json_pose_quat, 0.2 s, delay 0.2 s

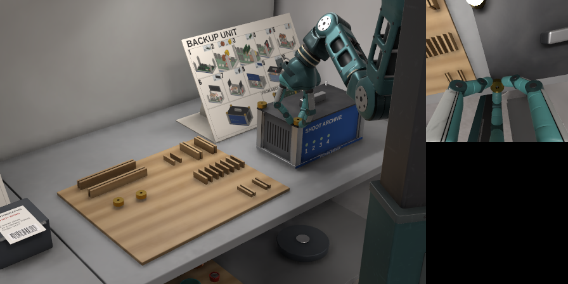R 424 82 140, 0 -1 -100, -23 -97 1, 20, tips 0 -18 150, 16 9 151, -16 9 151. Base. Camera -926 557 816, 87 -17 -46, -19 -98 -1
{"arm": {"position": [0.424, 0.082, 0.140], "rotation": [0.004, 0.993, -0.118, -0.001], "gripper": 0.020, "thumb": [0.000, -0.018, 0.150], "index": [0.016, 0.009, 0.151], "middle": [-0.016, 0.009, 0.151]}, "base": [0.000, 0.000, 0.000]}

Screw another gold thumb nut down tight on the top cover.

{"arm": {"position": [0.424, 0.082, 0.141], "rotation": [0.000, 0.843, -0.538, -0.002], "gripper": 0.007, "index": [0.017, 0.009, 0.151], "middle": [-0.017, 0.009, 0.151]}}
